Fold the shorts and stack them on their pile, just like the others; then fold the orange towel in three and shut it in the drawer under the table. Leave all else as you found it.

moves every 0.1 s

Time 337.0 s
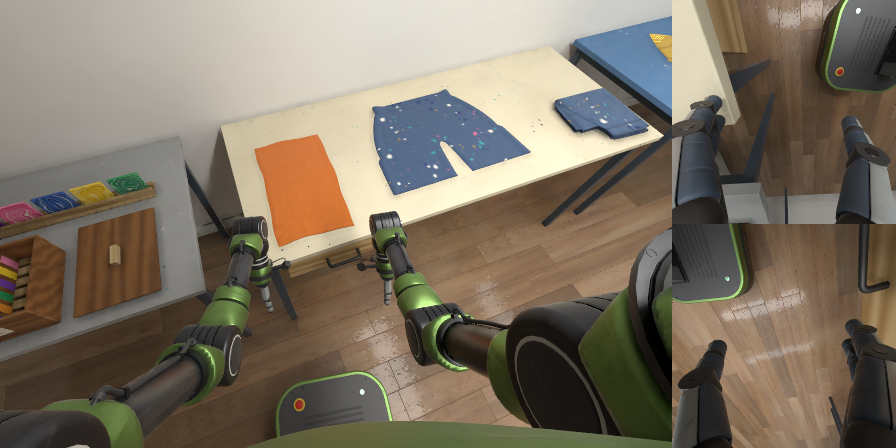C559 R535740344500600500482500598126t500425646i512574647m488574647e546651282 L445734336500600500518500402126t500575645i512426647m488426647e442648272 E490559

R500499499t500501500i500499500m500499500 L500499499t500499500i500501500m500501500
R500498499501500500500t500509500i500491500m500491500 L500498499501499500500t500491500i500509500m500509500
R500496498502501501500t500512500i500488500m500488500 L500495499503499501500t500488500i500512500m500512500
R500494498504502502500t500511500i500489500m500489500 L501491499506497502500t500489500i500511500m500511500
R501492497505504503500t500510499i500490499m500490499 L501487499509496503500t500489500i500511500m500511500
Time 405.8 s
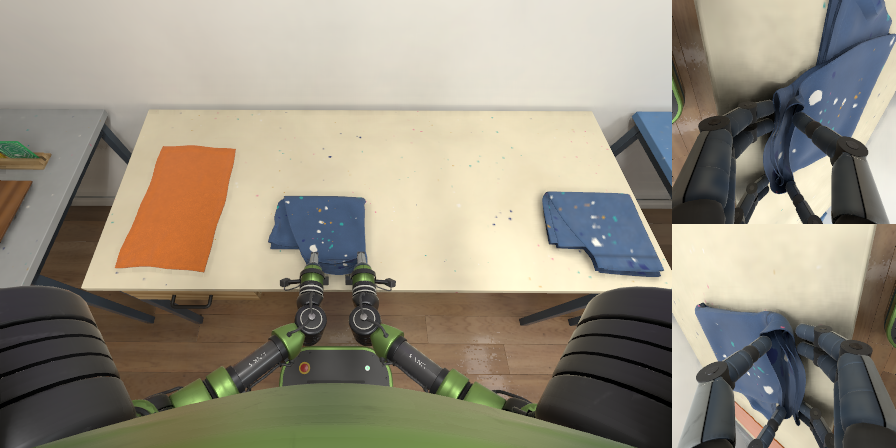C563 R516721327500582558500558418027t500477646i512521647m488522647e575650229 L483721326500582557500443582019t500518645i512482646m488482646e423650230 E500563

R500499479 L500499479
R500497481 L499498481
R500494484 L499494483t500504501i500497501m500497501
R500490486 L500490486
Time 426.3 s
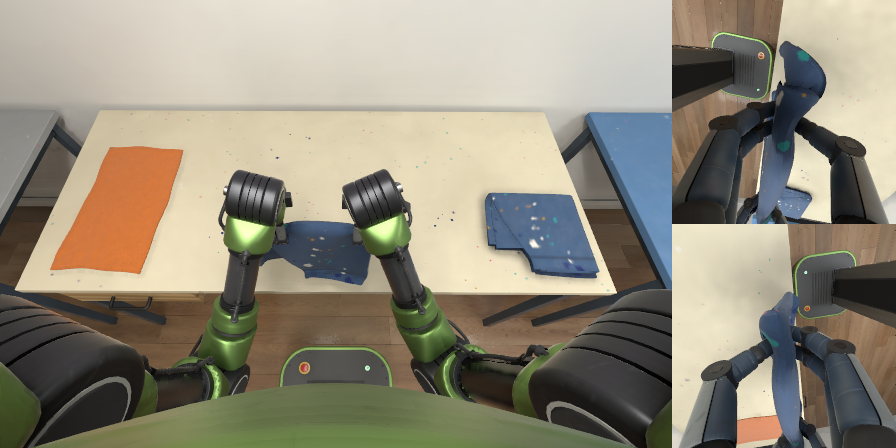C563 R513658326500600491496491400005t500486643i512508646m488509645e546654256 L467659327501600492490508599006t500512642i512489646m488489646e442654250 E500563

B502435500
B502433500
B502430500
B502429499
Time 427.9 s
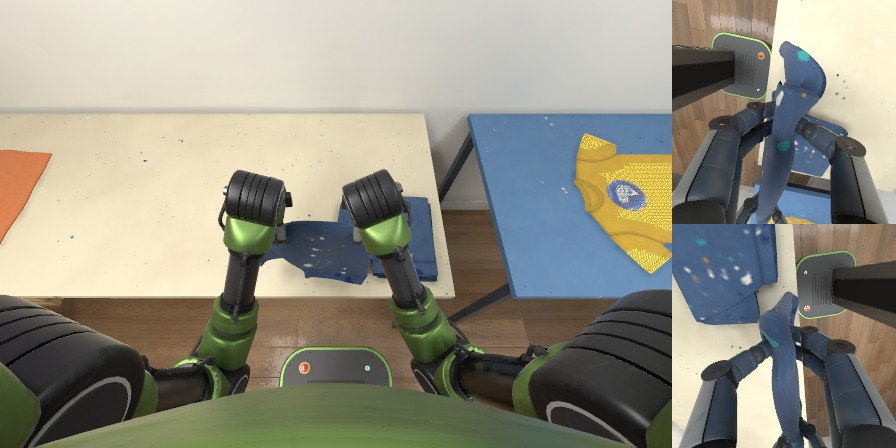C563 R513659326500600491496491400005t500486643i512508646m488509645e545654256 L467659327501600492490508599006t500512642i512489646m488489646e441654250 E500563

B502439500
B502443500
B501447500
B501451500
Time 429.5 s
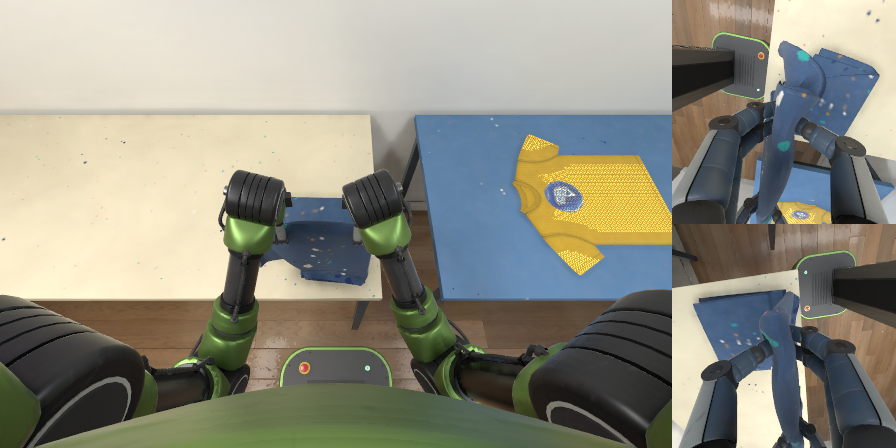C563 R513659326500600491496491400005t500486643i512508646m488509645e549654255 L467659327501600492490508599006t500512642i512489646m488489646e445654250 E500563

hold
hold
hold
hold
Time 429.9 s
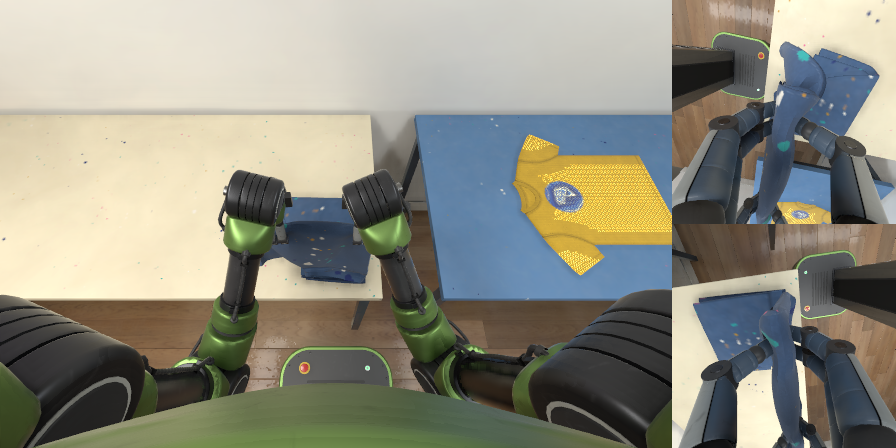C563 R513659326500600491496491400005t500486643i512508646m488509645e549654256 L467659327501600492490508599006t500512642i512489646m488489646e444654250 E500563

hold
hold
hold
hold
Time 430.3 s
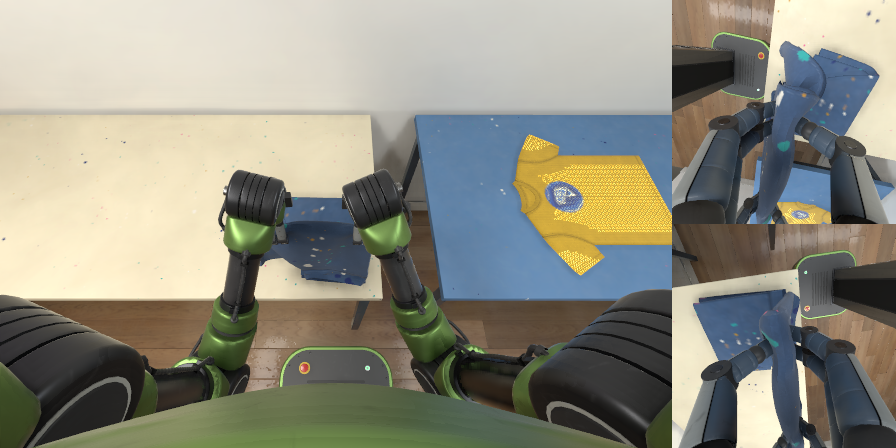C563 R513659326500600491496491400005t500486643i512508646m488509645e549654256 L467659327501600492490508599006t500512642i512489646m488489646e445654250 E500563

hold
hold
hold
hold
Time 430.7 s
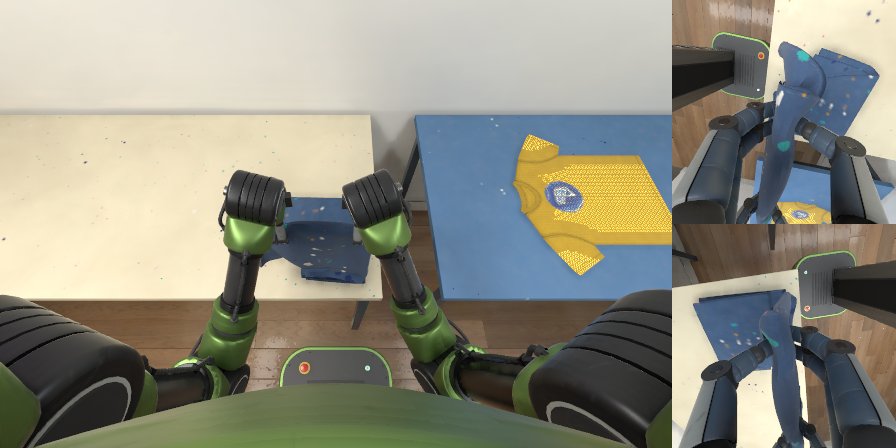C563 R513659326500600491496491400005t500486643i512508646m488509645e549654256 L467659327501600492490508599006t500512642i512489646m488489646e445654250 E500563

hold
hold
hold
hold
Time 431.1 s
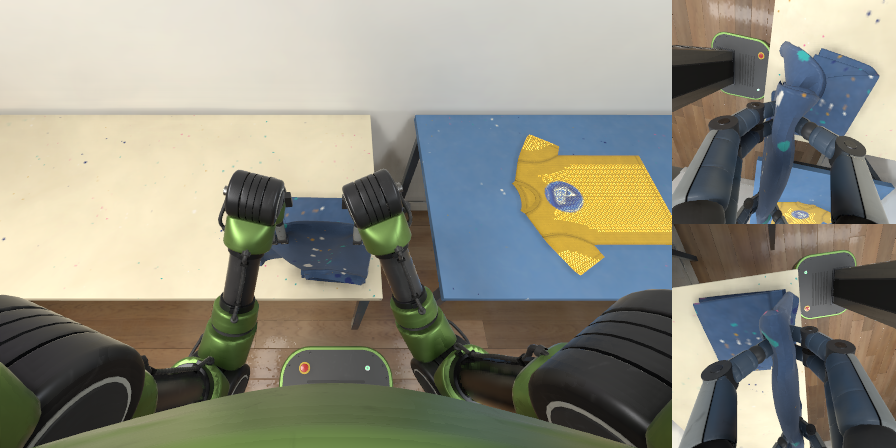C563 R513659326500600491496491400005t500486643i512508646m488509645e549654256 L467659327501600492490508599006t500512642i512489646m488489646e445654250 E500563

hold
hold
hold
hold
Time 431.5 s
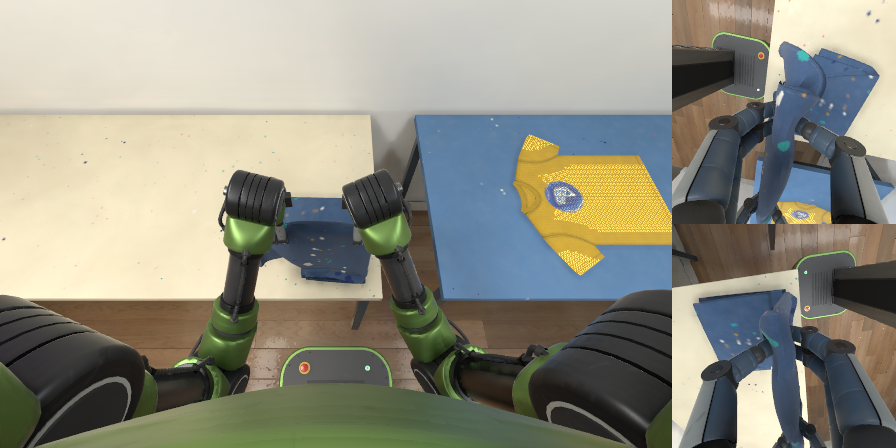C563 R513659326500600491496491400005t500486643i512508646m488509645e549654256 L467659327501600492490508599006t500512642i512489646m488489646e445654250 E500563

hold
hold
hold
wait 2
R499501500 L499501500
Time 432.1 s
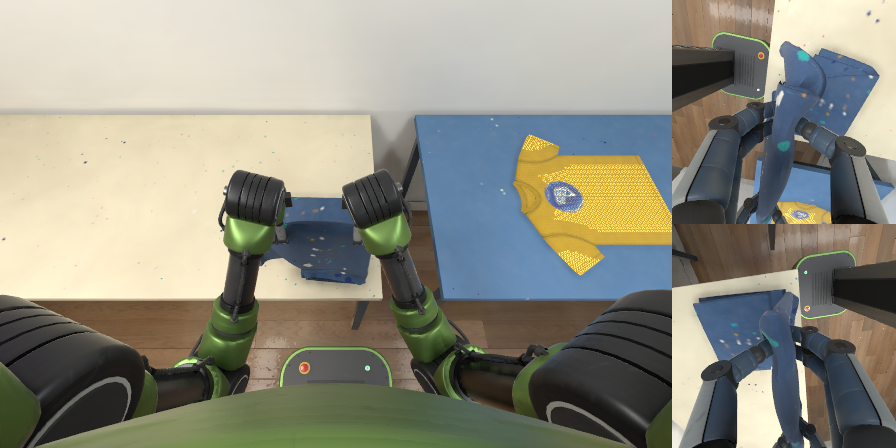C563 R513659326500600491496491400005t500486643i512508646m488509645e549654256 L467659327501600492490508599006t500512642i512489646m488489646e445654250 E500563

R499504502 L498504501
R497507504499500500500 L497507503499500500500
R497509506 L496509505498500500500
R496512508498500500500 L495511508
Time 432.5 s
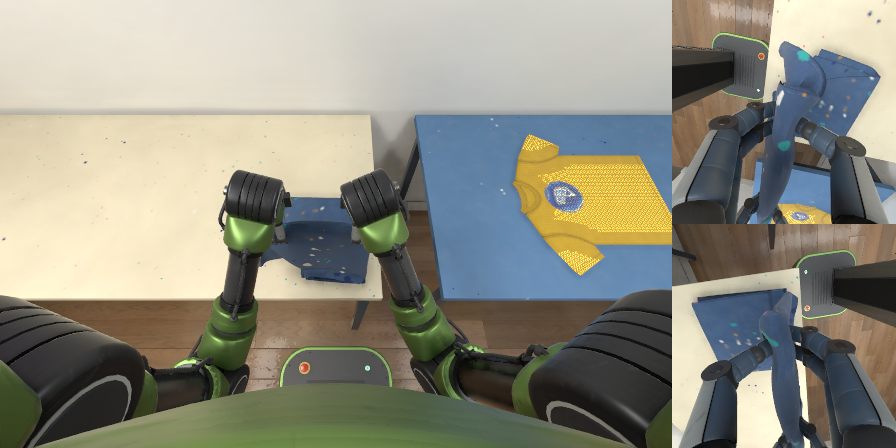C563 R512661328500600490496490401005t500486643i512508646m488509645e549654256 L466661328501600491490509599006t500512642i512489646m488489646e444654250 E500563

R496514510498500500500 L495514510498500500500
R496515511498500500500 L495516511498499500500
R496516511498500501500 L496516511498499500500
R498516511498500501500 L497516510498499500500
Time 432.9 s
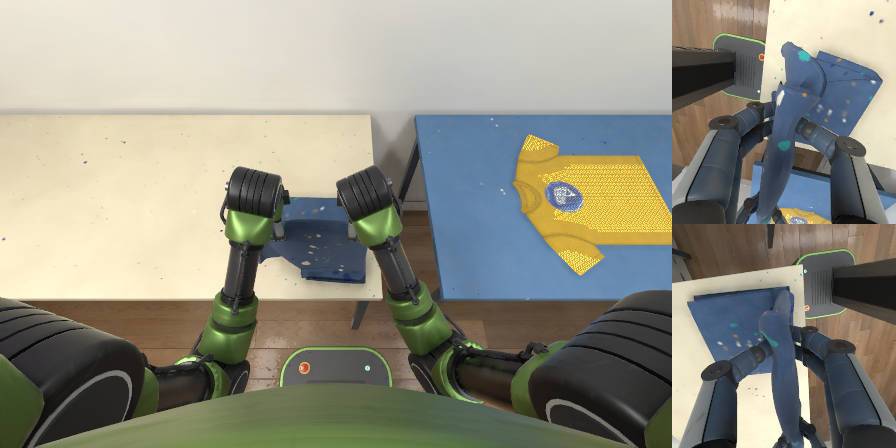C563 R510666331500599488496488401005t500486643i512508646m488509645e548654258 L464666332502599488489512599006t500512642i512489646m488489646e445654251 E500563

R499517511498500500500 L498516510497500500500
R500517511498500500500 L499517511
R500517511498499500500 L500517511498500500500
R500517511497500500500 L500517511498500500500i500523488
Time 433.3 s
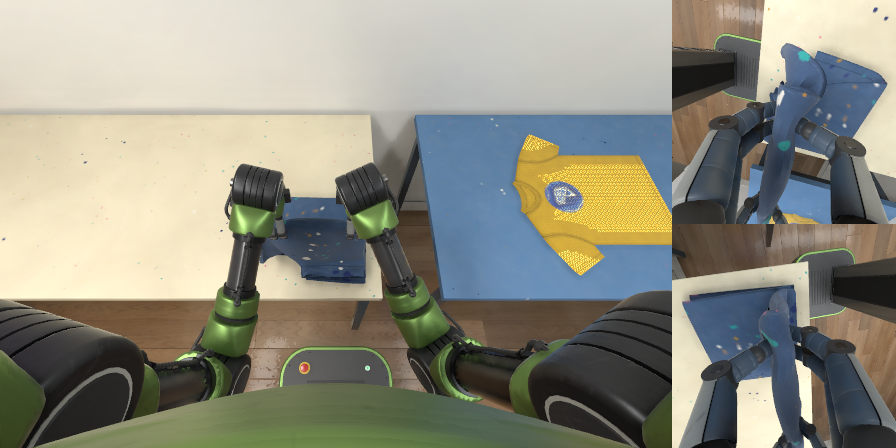C563 R510672335500599485497485401005t500486643i512508646m488509645e547653259 L464672336502599485490515598006t500512641i512489646m488489646e445654253 E500563

R500517511497500500500 L500517511497500500500
R501517511 L500517511
R501516511498500500500 L500516511498500499500
R501516512498500501500 L500515512498500499500
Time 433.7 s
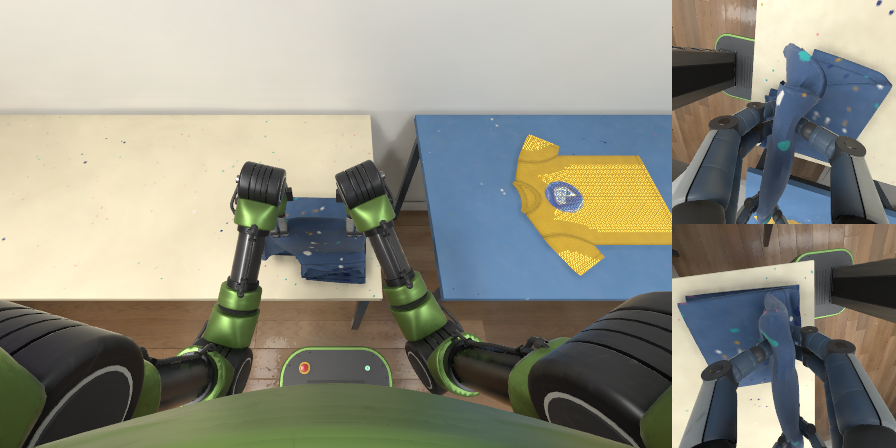C563 R510677339500598481497481402005t500486643i512508646m488509645e546653262 L464678339502598482490518598006t500512641i512489646m488489646e446654255 E500563

R500515512497500501500 L500515512497500499500
R500514513 L500514513497500500500
R500514514498500500500 L500514514
R501513514498500500500 L500513515498500500500
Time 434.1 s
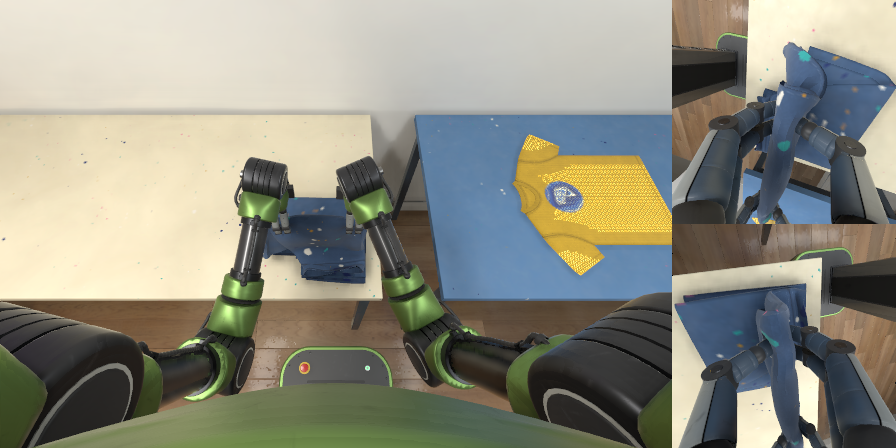C563 R510683344499598478497478403005t500486643i512508646m488509646e545652265 L464683344503597478490522597006t500512641i512489646m488489646e447653260 E500563

R501513515497500500500 L500512515498500500500
R501512515497500500500 L500511515497500500500
R500512516497500500500 L500512515497500500500
R500512516498500500500 L500512516
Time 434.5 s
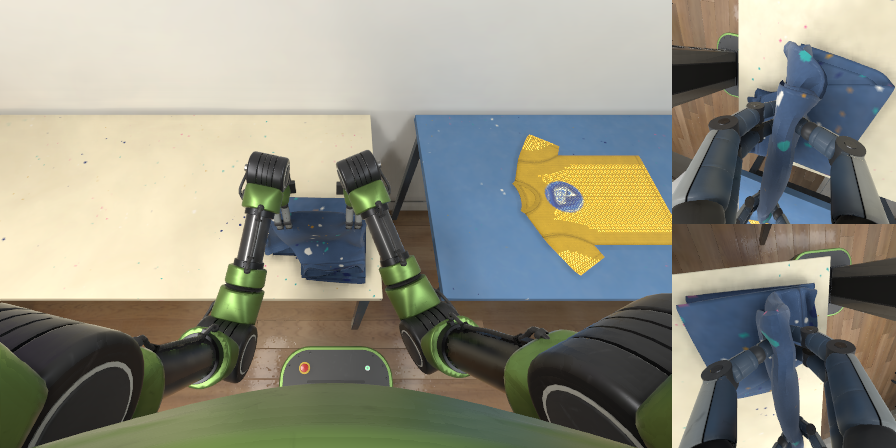C563 R510687349499597475497475403005t500486643i512508646m488509646e544651270 L464687349503597475490525596005t500511641i512489646m488489646e447652265 E500563

R500512516498500500500 L500512516498500499500
R501512516498500500500 L500511516498500499500
R501511516498500500500 L500511516497500500500
R501512516498500500500 L500512516497499500500
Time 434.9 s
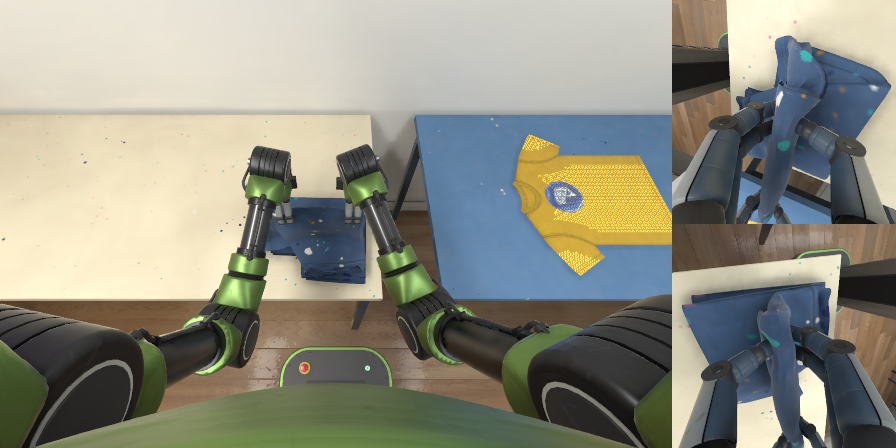C563 R510692355499596471497471404005t500486642i512508646m488509646e542649275 L464692355503596472490529595005t500511641i512489646m488489646e448651271 E500563

R500512515497500500500 L500512515497499500500
R500513515 L500513515
R500513514498500501500 L500513514498500500500
R500514514498500501500 L500513514498500500500
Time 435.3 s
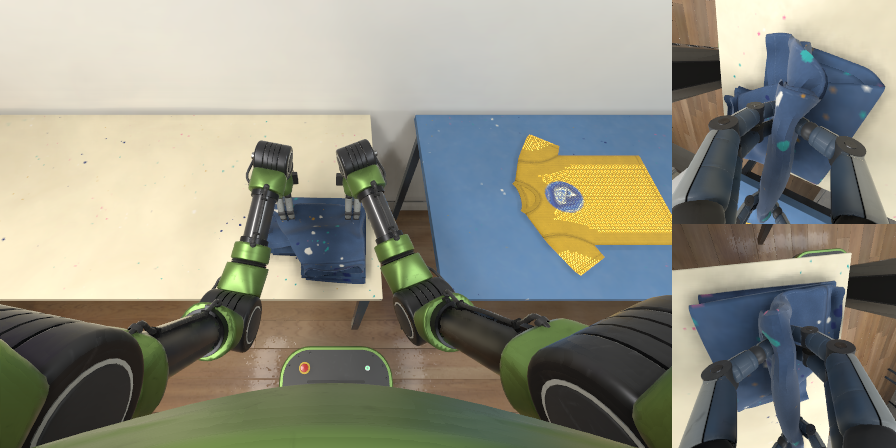C563 R510697360499595468497468405005t500487642i512508646m488509646e541647281 L464697361504595468490532594005t500511641i512489646m488489646e449649277 E500563

R500513514498501500500 L500513514497500500500
R501514514497501500500 L500514515
R501514515 L500514514498500499500
R501514514497500500500 L500514514498500499500
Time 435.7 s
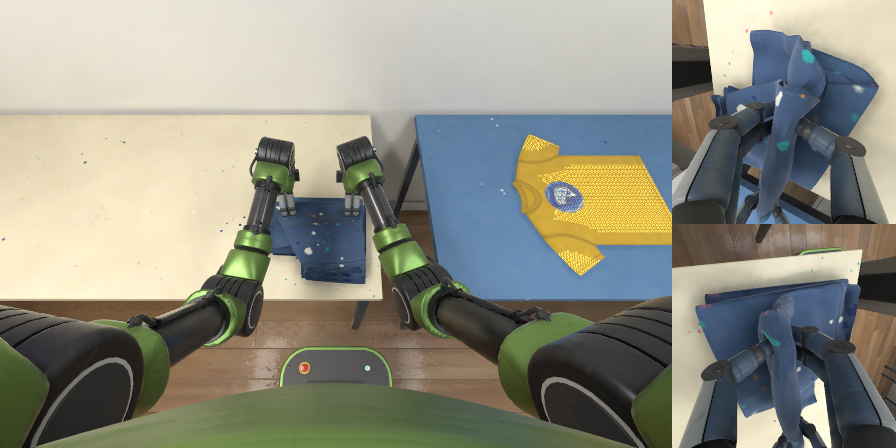C563 R510702365499594465497465407005t500487642i512508646m488509646e539644287 L464702366504594465490535593005t500511641i512489646m488489646e450647283 E500563

R500514514 L500514513497500499500
R500514513498500500500 L500514513497500500500
R500515513498500501500 L500514513497500500500
R501514513497500501500 L500515513498500500500
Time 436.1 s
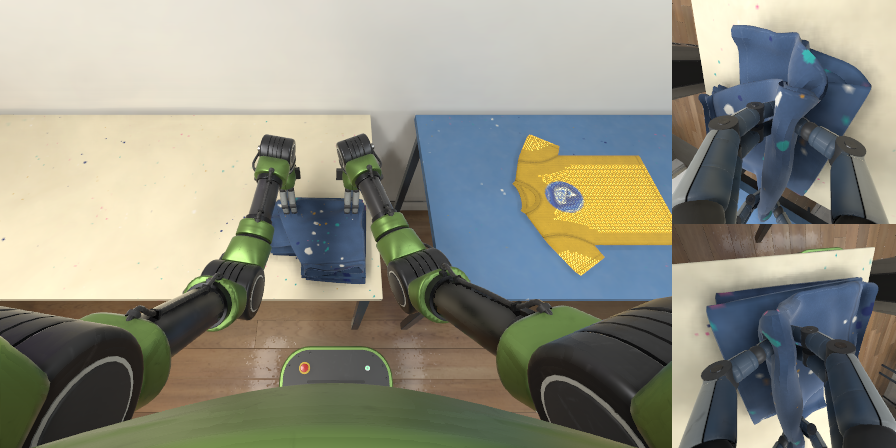C563 R510706370499593462497462407005t500487642i512508646m488509646e538640294 L464706370504592462490538592005t500511641i512489646m488489646e450643290 E500563

R501515512497500500500 L500515513498500500500
R501515512497500500500 L500515512498500500500
R500515512498500500500 L500515511498500500500
R500513511498500500500 L500513510498500499500
